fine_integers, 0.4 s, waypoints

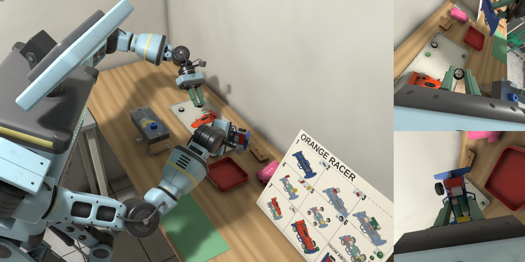R 592 195 161, 35 75 -56, -22 -52 -83, 39. L 486 439 135, 36 -67 -65, -73 -63 25, 24. Base. Camera 517 -883 1039, -3 78 -62, 100 2 -2
59223,19507,16144,-21328,4571,-2659,3872,48601,43865,13530,22810,-8911,8524,2435,0,0,0

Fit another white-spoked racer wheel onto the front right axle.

59251,19497,16198,-21320,4567,-2660,2930,53010,31113,20189,22479,-4282,8080,1514,-2,5,1
